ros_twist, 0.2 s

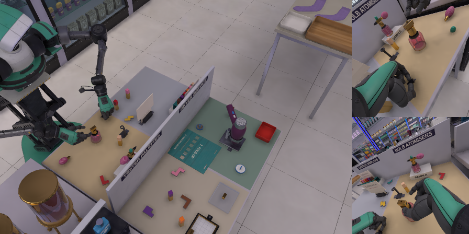R 604 -84 121, 14 86 -49, 99 -17 -2, 25, tips 15 19 124, 15 74 125, 7 44 74, -10 40 66, -22 39 59. L 542 95 4, -5 -9 -99, -87 48 0, 1, tips 18 -34 106, 19 -56 108, 6 -44 69, -9 -40 61, -21 -40 56. Base. Camera 1459 -640 1397, -32 54 -78, 84 54 3

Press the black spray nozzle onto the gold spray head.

right_twist: {linear: {x: 0.002, y: 0.015, z: -0.015}, angular: {x: 0.19, y: -0.03, z: 0.00}}
right_gripper: {position: 0.025}
right_thumb: {thumb_x: 0.000, thumb_y: 0.000, thumb_z: 0.000}
right_index: {index_x: 0.000, index_y: 0.000, index_z: 0.000}
right_middle: {middle_x: 0.000, middle_y: 0.000, middle_z: 0.000}
right_ring: {ring_x: 0.000, ring_y: 0.000, ring_z: 0.000}
right_little: {little_x: 0.000, little_y: 0.000, little_z: 0.000}
left_twist: {linear: {x: 0.056, y: -0.063, z: 0.111}, angular: {x: 0.08, y: 0.15, z: 0.36}}
left_gripper: {position: 0.000}
left_thumb: {thumb_x: -0.001, thumb_y: 0.007, thumb_z: 0.002}
left_index: {index_x: -0.003, index_y: -0.007, index_z: 0.004}
left_middle: {middle_x: 0.000, middle_y: 0.000, middle_z: -0.014}
left_ring: {ring_x: 0.000, ring_y: 0.000, ring_z: -0.006}
left_little: {little_x: -0.001, little_y: 0.000, little_z: -0.007}
cmd_vel: {linear: {x: 0.000, y: 0.000}, angular: {z: 0.00}}
